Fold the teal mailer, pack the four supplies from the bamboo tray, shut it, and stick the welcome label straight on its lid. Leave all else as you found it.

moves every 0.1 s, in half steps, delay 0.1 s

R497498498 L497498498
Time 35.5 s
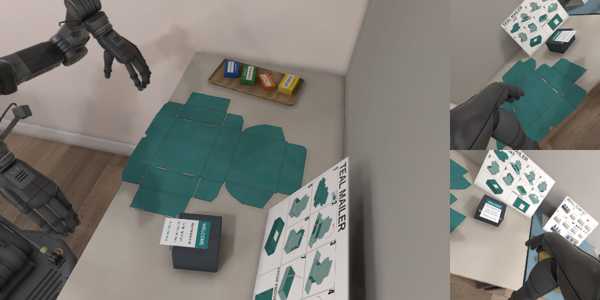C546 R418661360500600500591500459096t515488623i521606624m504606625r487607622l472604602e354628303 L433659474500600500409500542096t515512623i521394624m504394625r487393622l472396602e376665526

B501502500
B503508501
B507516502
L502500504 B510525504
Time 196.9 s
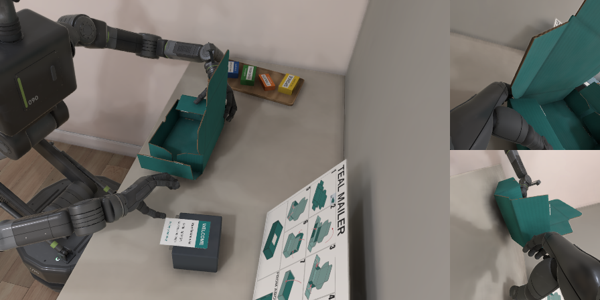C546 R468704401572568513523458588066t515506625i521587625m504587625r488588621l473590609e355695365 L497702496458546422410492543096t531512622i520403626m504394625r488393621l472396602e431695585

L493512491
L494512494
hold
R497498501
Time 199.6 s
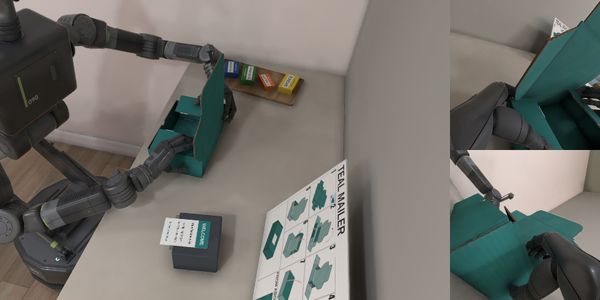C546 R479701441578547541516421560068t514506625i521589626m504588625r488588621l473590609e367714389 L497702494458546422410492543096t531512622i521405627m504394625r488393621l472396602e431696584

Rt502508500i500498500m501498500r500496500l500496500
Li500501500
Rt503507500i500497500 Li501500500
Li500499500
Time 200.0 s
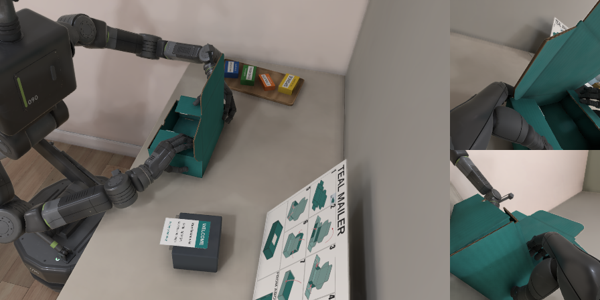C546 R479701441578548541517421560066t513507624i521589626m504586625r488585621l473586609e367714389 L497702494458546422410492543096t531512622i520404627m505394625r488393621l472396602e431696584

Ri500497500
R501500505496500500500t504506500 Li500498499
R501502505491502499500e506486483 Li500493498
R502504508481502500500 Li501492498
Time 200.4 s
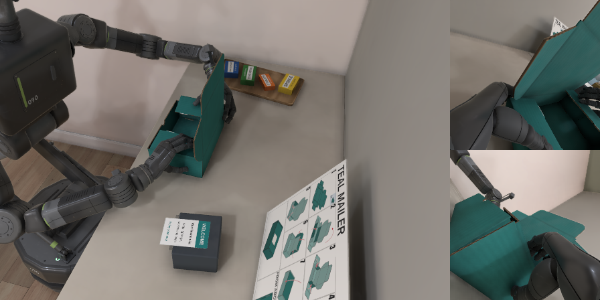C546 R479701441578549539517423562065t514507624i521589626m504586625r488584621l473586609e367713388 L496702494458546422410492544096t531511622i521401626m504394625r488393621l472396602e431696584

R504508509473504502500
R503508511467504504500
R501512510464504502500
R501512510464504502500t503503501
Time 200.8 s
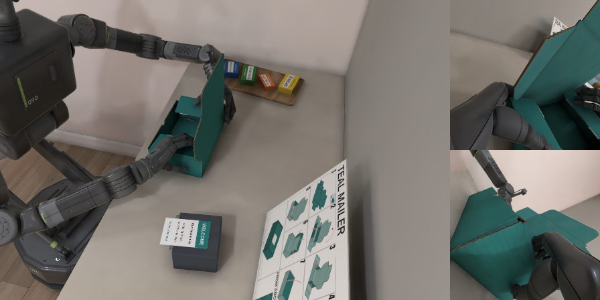C546 R480703442578557526520437575062t515510624i520588626m504586625r488584621l473586609e370704379 L496702494458546422410492544096t530511622i521395624m505394625r488393621l472396602e431696584

R500514507464504502500 Lt483497500
R500512504464504502500t503505500i500495500m500496500r500499500l500499500
R498512503466504503500r500496500l500496500
R499508502467502504500t501505500i500495500
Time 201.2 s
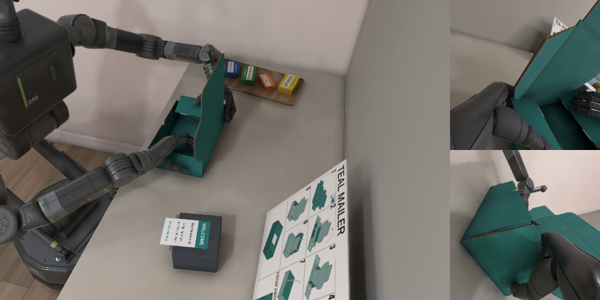C546 R480706442578562510523457587056t516513624i520585626m504583625r488583621l473584609e373698376 L496702494458546422410492544096t531511622i521395624m504394625r488393621l472396602e431696584

R498508499469502505500t501506500i501495500m500496500r500495500l500496500
R499506497470502503500t501508500i501494500m500496500r500496500l500497500
R498506496471502501500t500508499i501493499m500495499r500496500l500497500
R498506496473502502500t500509498i500493499m500495499r500496500l500496500
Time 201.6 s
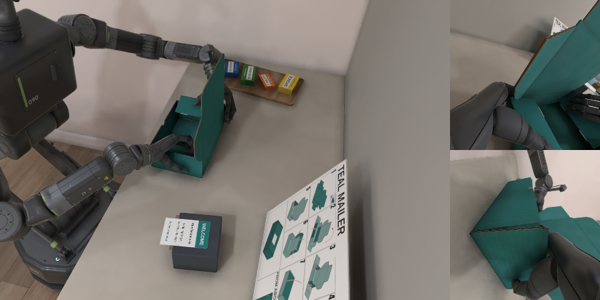C546 R480707442577564496525476594045t516519624i520580625m505578625r488578621l473580609e376696377 L496702494458546422410491544096t531511622i521395624m504394625r488393621l472396602e431696584

R498504496476500502500t500510498i500492499m500495499r500495500l500495500
R498504496476500502500t500510499i500492500m500495500r500495500l500495500
R496504495478500501500t500510499i500492500m500495500r500496500l500496500
R496502495481500500500t500510498i500492499m500495500r500496500l500497500 Li499500500
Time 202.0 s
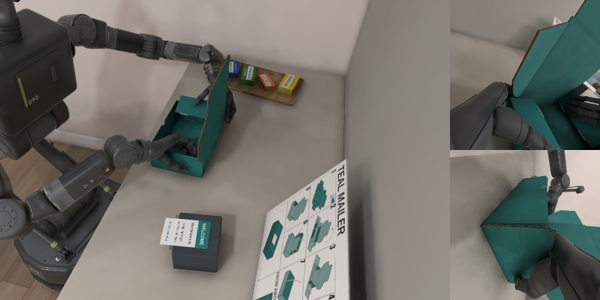C546 R479709440576564486525492596032t516526623i520573625m505572624r488572621l472574609e379694377 L497702494458546422410492544096t530511622i521394624m504394625r488393621l472396602e431696584

R496504495483500501500t501512497i500491498m500494499r500496500l500496500
R495504492483500501500t501512497i500490498m500495499r500495500l500495500
R495506492484500500500t501512497i500489498m500496499
R495506492487500499500t501513497i500488498m500496500l500497500
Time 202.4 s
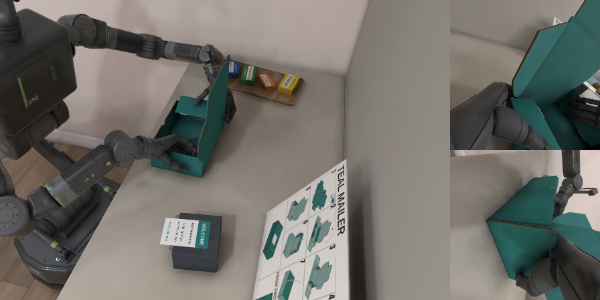C546 R479709439575563479525502597024t516531623i520571625m505567624r488567621l472569609e381692377 L497702494458546422410492544096t531511622i521394624m504394625r488393621l472396602e431696584

Rt501513496i500486497m500495499r500498500l500498500
R496506495495500497500t501514496i500485497m500495499r500498500l500498500
R496506495t501515495i500484496m500494498r500497500l500497500
Rt501517495i500484496m500494499
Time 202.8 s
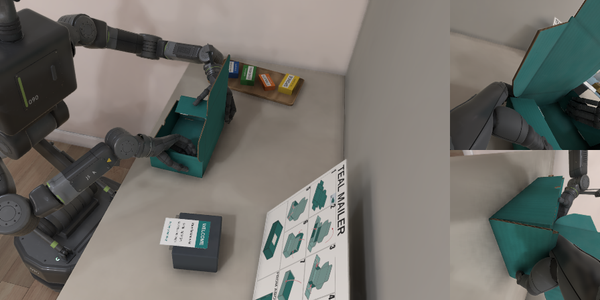C546 R479709439574563477525506597020t516533623i521569625m505565624r488564621l472566609e381691377 L496702494458546422410492544096t530511622i521394624m504394625r488393621l472396602e431696584

Rt501518494i500483495m500493498r500498500
Rt501519493i500483495l500499500
Rt502521493i499482495m500492498r500498500l500498500
Rt502522492i499481495 Li501500500
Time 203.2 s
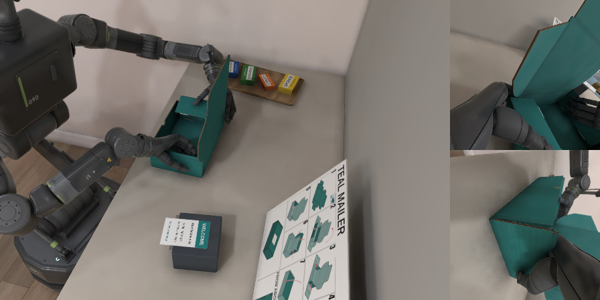C546 R479709439574563476526506596018t516533623i521568625m504564624r488562621l472564609e382691377 L496702494458546422410492544096t531511622i521394624m504394625r488393621l472396602e431696584

Rt502523491i499481494m500491497
Rt501518494i500485496m500493498
R498508496t501506498i500495499m500498499
R497512498t500499500i500501500m500501500r500501500l500501500
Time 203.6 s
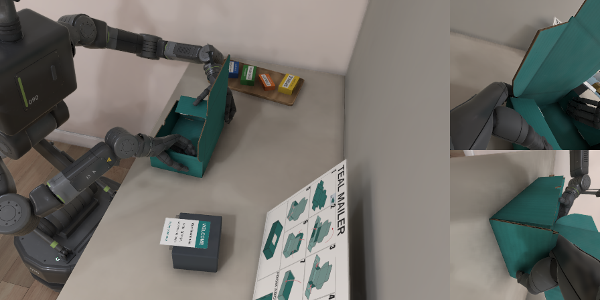C546 R479709439574563476526506596018t515533623i521568625m504564625r488561621l472563609e382691378 L497702494458546422410492544096t530511622i522394624m504394625r488393621l472396602e431696584

R498520499t500499500i500502500m500502500r500502500l500502500
R497526501t500498500i500502500m500502500r500503500l500503500 Li499500500
R499534502t500498500i500502500m500503500r500504500l500504500
R498540503t500493500i500505500m500507500r500508500l500508500
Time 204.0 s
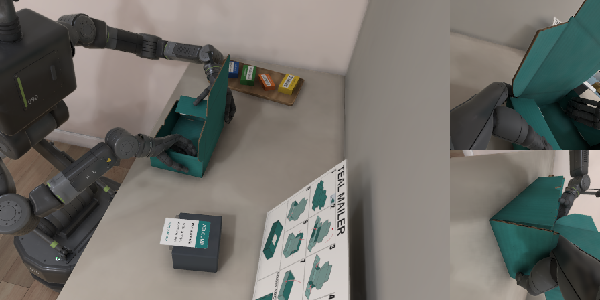C546 R479710440574563477525506597025t515529624i521571626m504566625r488564621l472566609e382691378 L496702494458546422410492544096t530511622i521394624m504394625r488393621l472396602e431696584

R499544502t501491500i500507499r500509500l500510500
R499548502t501490500i500504499m500505500
R499544497i501500500r500504500
R500540496t500496501i500497501
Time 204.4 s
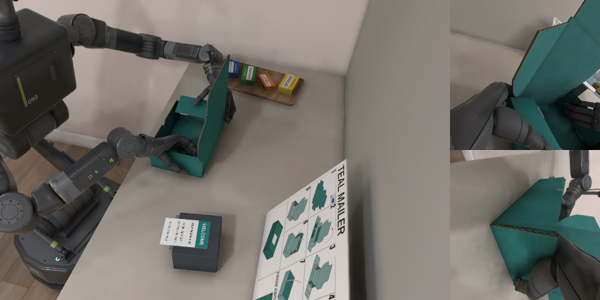C546 R479712441572566478525506597041t515519624i521576625m504573625r488573621l472575609e383692379 L496702494458546422410492544096t530510622i521393624m504394625r488393621l472396602e431696584

R501538494t500498501
Rt500500501i500498500
Li501502500
Rt500503500
Li501501500
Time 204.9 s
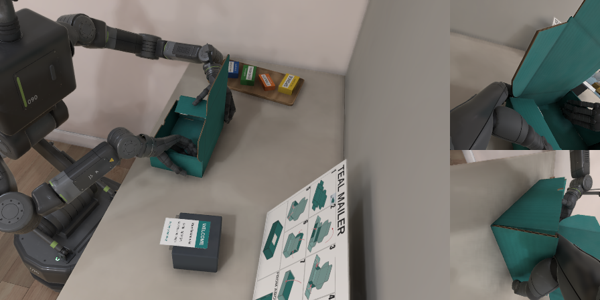C546 R479712441572566478524506597042t515516625i521573625m504573625r488574621l472576609e383691379 L496702494458546422410492544096t530511622i521395624m504394625r488393621l472396602e431696584

Rt500504500 Li500499500
Rt501504500
Rt500501500i500495500m500496501r500496500l501494500
R502536492
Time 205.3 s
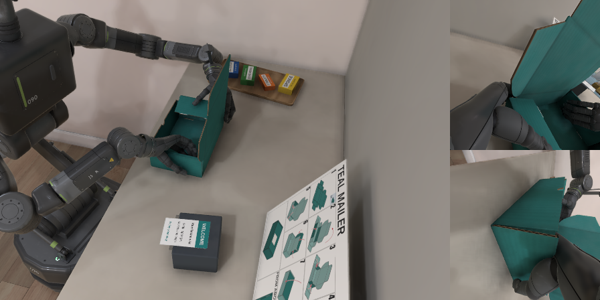C546 R479712441572566478524506597040t515519625i521573625m504573625r488573621l472576609e383691379 L496702494458546422410492544096t530511622i521395624m504394625r488393621l472396602e431696584

R503530490i500495500m500495500r500496500
R502524489i500495500m500494500r500496500l500495500 Li500499500
R503514488i500495500m500494500r500496500l500495500
R501506487i500495500m500495500r500496500l500495500
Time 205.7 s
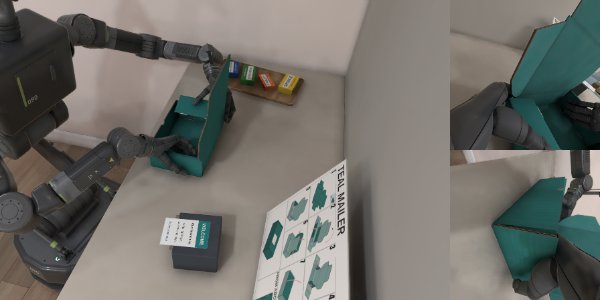C546 R478712441572566477525506597034t515518625i521567625m504566626r488568621l473568609e383691379 L496702494458546422410492544096t530512622i521394624m504394625r488393621l472396602e431696584

R502498485i500495500m500494500r500496500l500495500
R500494484i500499500m500494500r500496500l500495500
R499492486m500494500r500496500l500495500
Rr500496500l500495500
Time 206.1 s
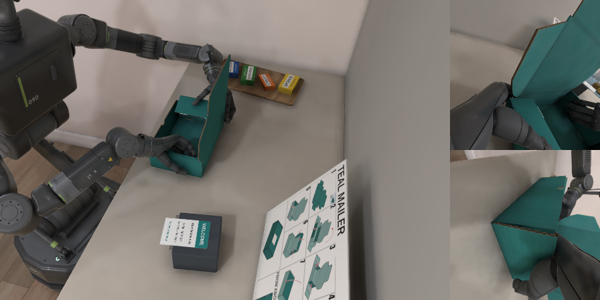C546 R479710440574563476526507596029t515518625i521564626m504560626r488563621l473562609e382692378 L496702494458546422410492543096t530512622i521394624m504394625r488393621l472396602e431696585

R498496492t501517497i499490497m500496497r500493500l500496500
Rt503531492i499483495m500492496
R499500495t504539485i499479492m501490494 Li499501500
Rt503528488
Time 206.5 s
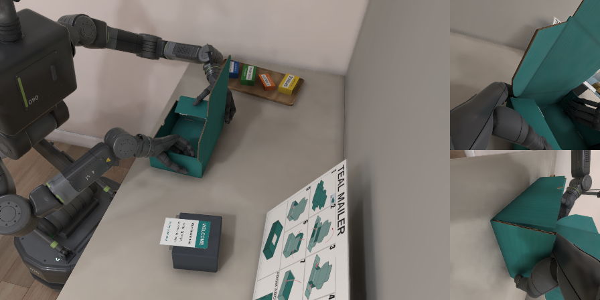C546 R479710439575562475526507596012t516531623i521559625m504557625r488556621l472557609e381692378 L496702494458546422410492543096t530512622i521393624m504394625r488393621l472396602e431696584

Rt503529487i499479491m501488495r500496500l500496500
Rr500495500
Rt503529487i497479492m500488496l500496500
Rt503530487i495484494m500490497r500496500l500496500 Li501500500
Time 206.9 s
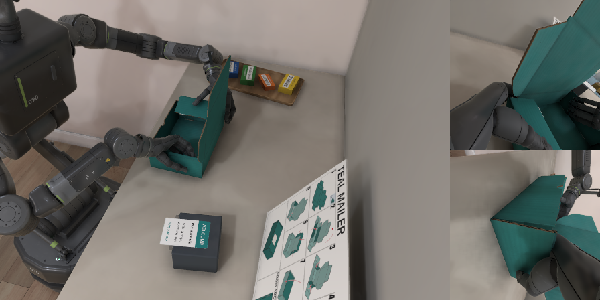C546 R479709439574562475527507596004t516534622i525553623m505552623r488552622l472554609e381692378 L496702494458546422410492543096t530511622i520395624m504394625r488393621l472396602e431696584

Rt503531486r500496498
R498504496501498498500r501495498
hold
hold
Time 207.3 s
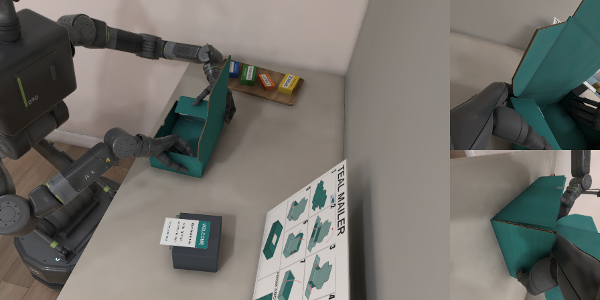C546 R478710439574562475527507596004t516533623i520552624m505552625r488551622l472551609e381692378 L496702494458546422410492543096t530511622i521395624m504394625r488393621l472396602e431696584

R499506497499498497500t503528488i499486494m500492496
R499510497497498498500t502524491i500489495m500493497r500497498
R498514499494498499500t502521492i501491496m500494497 L500510500502500497500
R498518499494500499500t502518494i502492497m500495498r500498499 L501508498501498498500
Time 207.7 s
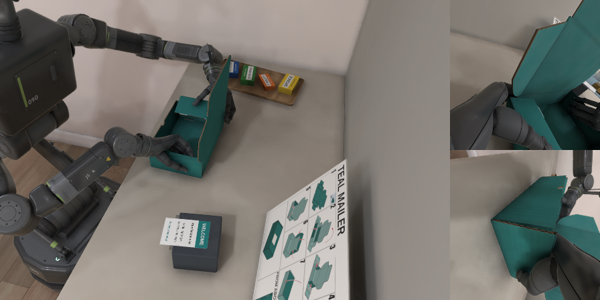C546 R478710439574562474526509596004t515533623i521552624m505551625r488551621l472551609e382691378 L496702494458546422410491543096t530511622i521395624m504394625r488393621l472396602e431696585

R498520499496500500500t502517494i500493497m500496498 L501498491500492504500
Rt501516495r500499500 L500488484501484510500
Rt501515495i499494497m500497498 L501480479502480515500
Ri499493497m500496498r500498499 L502472480504482516500t492496501
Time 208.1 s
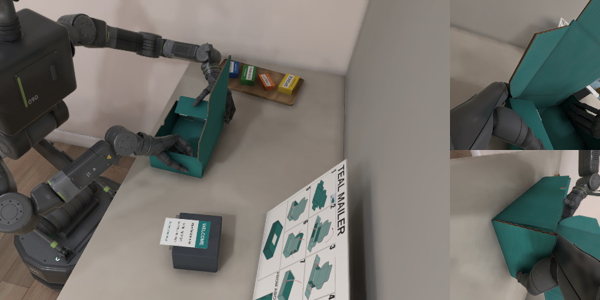C546 R478710439574562473526511596005t515532623i521552624m505551625r488551621l472551609e382691378 L496700492462544419408484535096t517511622i521395624m504394625r488393621l472396602e431693586

Rt502514495 L503468490505498515500t498497501
Rt502514496 L504468505507514511500t498498501
L507472520509526505500t499500501
Rt502514496i500494498m500497499 L509476536509528501500t500503500
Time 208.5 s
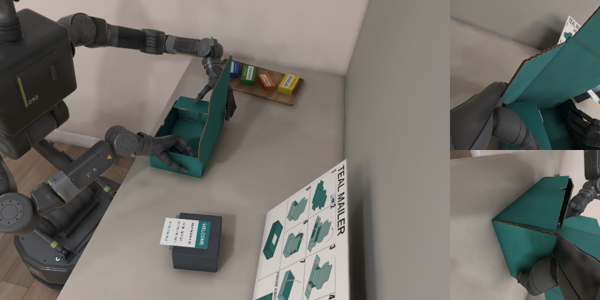C546 R478710439574562473526511596005t515532623i521552624m504551624r487550621l472551609e382691378 L497694492454544423411475539096t513508623i521395624m505394625r488393621l472396602e436690584

L515480556508526495500t499503500
L520484572506522490500t499503500
L520488580508522484500
L513492575509524477500t502501500
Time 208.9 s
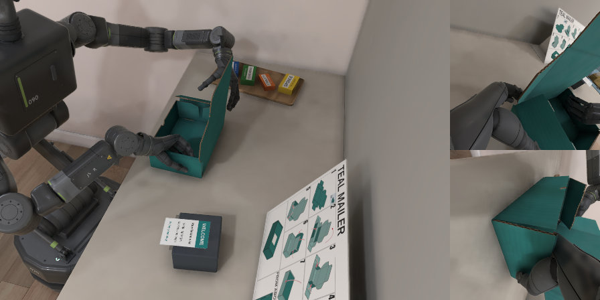C546 R478710439574562473526511596005t515532623i521552624m504551625r487550621l472551609e382691378 L500691506445550433417477551096t513512623i521395624m505394625r488393621l472396602e439686583

R498518496 L509492563507526474500
L507492555507524469500
L506488536506520466500
L506486522504516463500
